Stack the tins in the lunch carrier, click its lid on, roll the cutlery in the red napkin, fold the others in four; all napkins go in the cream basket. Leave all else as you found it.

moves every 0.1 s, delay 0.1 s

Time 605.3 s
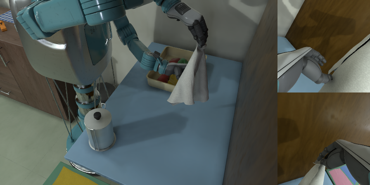C544 R548591402548586484533465412000t512547622i526547623m503555626e477548372 L553645413543517411410502457043t515482624i521424626m504424626e481644510

L498500495e506497498
L501500495e507496497
L503500495e508495497
L505500496e509495497
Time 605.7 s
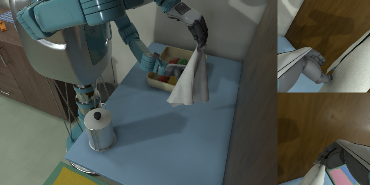C544 R548591402548586484533465412000t512547622i526547623m503555626e477548372 L553645410543517411410502457043t515482624i521424626m504424626e484642509

L505500497e509494498
L505501497e509494498
L505500497e509494497
L505500496e508494497
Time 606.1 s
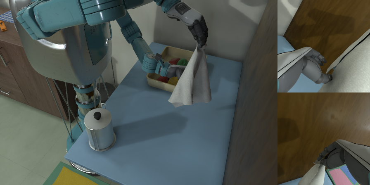C544 R548591402548586484532465412000t512547622i526547623m503555626e477548372 L555645409543517411410502457043t515482624i521424626m504424626e488639508

L506500496e508494496
L505500496e508494496
L505500497e508494497
L505500497e508493497
